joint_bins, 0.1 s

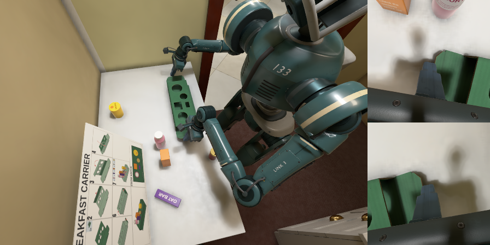R joints -32 29 32 127 -142 83 7, 290 -442 46, 36 -8 -93, -19 -98 1, 0. L joints 49 17 -84 111 -150 94 78, 369 -12 45, 36 -6 -93, -17 -98 0, 0. Torso joints 435. Base. Camera 511 305 791, -19 -47 -86, -93 36 1

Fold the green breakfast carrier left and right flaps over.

131 129 125 135 126 135 135 0 136 121 125 126 135 130 134 0 128 128 128 128
